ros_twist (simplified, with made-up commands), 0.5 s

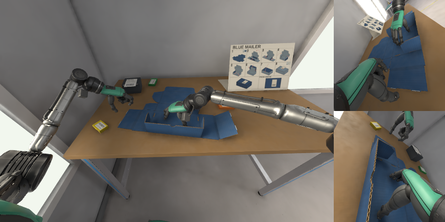R 544 56 14, 10 1 -100, 38 92 4, 96, tips 15 -14 122, 21 105 125, 4 106 126, -13 107 122, -28 104 102. L 557 327 63, 7 -11 -99, -51 85 -12, 42, tips 15 -4 124, 16 -79 110, 6 -44 75, -10 -40 66, -22 -39 60. Base. Camera 151 16 419, 75 16 -65, 18 -98 -3

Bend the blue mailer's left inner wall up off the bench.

right_twist: {linear: {x: 0.000, y: 0.000, z: 0.000}, angular: {x: 0.00, y: 0.00, z: 0.00}}
right_gripper: {position: 0.089}
right_thumb: {thumb_x: 0.000, thumb_y: 0.002, thumb_z: 0.000}
right_index: {index_x: 0.000, index_y: 0.000, index_z: 0.000}
right_middle: {middle_x: 0.000, middle_y: 0.000, middle_z: 0.000}
right_ring: {ring_x: 0.000, ring_y: 0.000, ring_z: 0.000}
right_little: {little_x: 0.000, little_y: 0.000, little_z: 0.000}
left_twist: {linear: {x: -0.002, y: 0.000, z: -0.026}, angular: {x: 0.00, y: 0.00, z: 0.00}}
left_gripper: {position: 0.029}
left_thumb: {thumb_x: 0.001, thumb_y: -0.016, thumb_z: -0.017}
left_index: {index_x: 0.001, index_y: 0.010, index_z: -0.004}
left_middle: {middle_x: 0.001, middle_y: -0.001, middle_z: -0.002}
left_ring: {ring_x: 0.000, ring_y: 0.000, ring_z: -0.002}
left_little: {little_x: 0.001, little_y: 0.001, little_z: -0.002}
cmd_vel: {linear: {x: 0.000, y: 0.000}, angular: {z: 0.000}}
